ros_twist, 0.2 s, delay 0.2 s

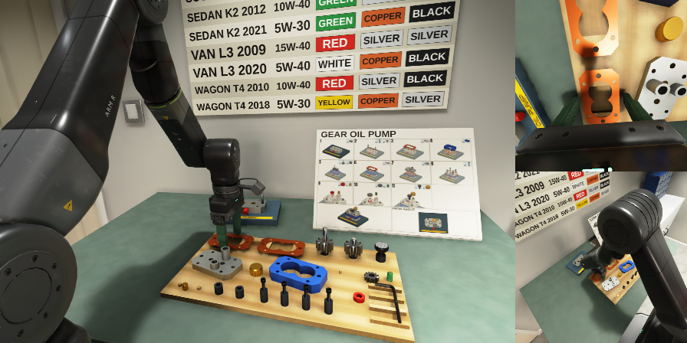R 561 -52 30, 0 0 -100, -100 6 0, 82. Base. Camera -94 -308 410, 93 25 -28, 24 -97 -5

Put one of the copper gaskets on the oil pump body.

twist: {linear: {x: 0.000, y: 0.000, z: 0.000}, angular: {x: 0.00, y: 0.00, z: 0.00}}
gripper: {position: 0.062}
cmd_vel: {linear: {x: 0.000, y: 0.000}, angular: {z: 0.00}}
